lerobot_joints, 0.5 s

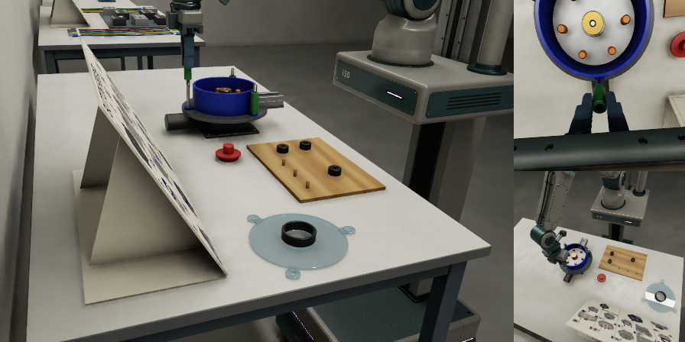R joints 6 38 -11 98 9 45 -19, 574 -133 173, 0 0 -100, 4 100 0, 17. Torso joints 612. Base. Camera 897 981 431, -38 -82 -42, -92 40 4
{"j1.pos": 6.3, "j2.pos": 38.0, "j3.pos": -11.2, "j4.pos": 98.3, "j5.pos": 9.5, "j6.pos": 44.9, "j7.pos": -19.4, "grip.pos": 15, "t1.pos": 611.9, "forward.pos": 0.0, "left.pos": 0.0, "turn_left.pos": 0.0}

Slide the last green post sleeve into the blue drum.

{"j1.pos": 6.6, "j2.pos": 39.3, "j3.pos": -10.8, "j4.pos": 98.5, "j5.pos": 9.8, "j6.pos": 43.3, "j7.pos": -19.7, "grip.pos": 0, "t1.pos": 611.8, "forward.pos": 0.1, "left.pos": 0.0, "turn_left.pos": 0.0}
